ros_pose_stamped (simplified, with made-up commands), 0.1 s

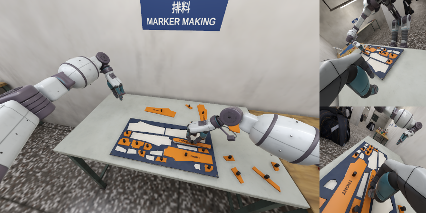R 620 -95 50, 0 6 -100, 10 99 6, 1, tips 22 41 153, 25 71 155, 9 55 81. L 785 424 175, -4 -6 -100, 43 90 -7, 13, tips 21 -35 154, 23 -81 155, 9 -54 92. Base. Camera 219 17 604, 76 15 -63, 20 -98 0
right_pose: {position: {x: 0.6201, y: -0.0955, z: 0.0504}, orientation: {x: -0.052, y: -0.998, z: -0.031, w: 0.002}}
right_gripper: {position: 0.0014}
right_thumb: {thumb_x: 0.0219, thumb_y: 0.0412, thumb_z: 0.1534}
right_index: {index_x: 0.0246, index_y: 0.0710, index_z: 0.1547}
right_middle: {middle_x: 0.0090, middle_y: 0.0552, middle_z: 0.0812}
left_pose: {position: {x: 0.7852, y: 0.4238, z: 0.1748}, orientation: {x: -0.219, y: -0.975, z: 0.036, w: 0.011}}
left_gripper: {position: 0.0127}
left_thumb: {thumb_x: 0.0210, thumb_y: -0.0346, thumb_z: 0.1535}
left_index: {index_x: 0.0233, index_y: -0.0812, index_z: 0.1549}
left_middle: {middle_x: 0.0089, middle_y: -0.0542, middle_z: 0.0925}
base: {forward: 0.0000, left: 0.0000, turn_left: 0.000}

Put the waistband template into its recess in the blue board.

right_pose: {position: {x: 0.6203, y: -0.0956, z: 0.0498}, orientation: {x: -0.048, y: -0.998, z: -0.029, w: 0.002}}
right_gripper: {position: 0.0000}
right_thumb: {thumb_x: 0.0231, thumb_y: 0.0476, thumb_z: 0.1519}
right_index: {index_x: 0.0254, index_y: 0.0655, index_z: 0.1532}
right_middle: {middle_x: 0.0090, middle_y: 0.0547, middle_z: 0.0814}
left_pose: {position: {x: 0.7853, y: 0.4239, z: 0.1742}, orientation: {x: -0.219, y: -0.975, z: 0.036, w: 0.011}}
left_thumb: {thumb_x: 0.0210, thumb_y: -0.0347, thumb_z: 0.1535}
left_index: {index_x: 0.0232, index_y: -0.0811, index_z: 0.1549}
left_middle: {middle_x: 0.0081, middle_y: -0.0543, middle_z: 0.0921}
base: {forward: -0.0001, left: -0.0001, turn_left: 0.000}
